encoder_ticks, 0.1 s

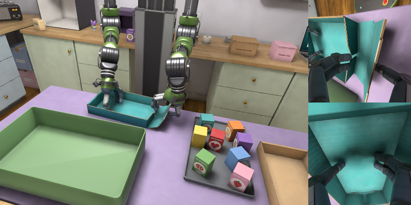R joints -22 -2 90 -10 -50 -146, 488 -47 17, -1 20 -98, -100 8 3, 66, tips 0 -42 141, 12 41 142, -12 40 142. L joints 0 7 85 -11 -91 -95, 500 175 37, -4 -48 -88, 7 87 -48, 36, tips 0 28 130, 12 -25 130, -12 -25 130. Torso joints 718. Base. Camera 1205 278 577, -81 -15 -57, -23 97 6
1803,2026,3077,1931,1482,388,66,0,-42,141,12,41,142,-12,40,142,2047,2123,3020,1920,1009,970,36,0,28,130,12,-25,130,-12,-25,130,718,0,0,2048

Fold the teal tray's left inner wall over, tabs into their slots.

1800,2020,3060,1919,1516,405,50,0,-40,141,12,32,144,-12,41,142,2061,2126,3045,1989,975,955,31,0,23,128,12,-25,130,-12,-25,130,717,0,0,2048
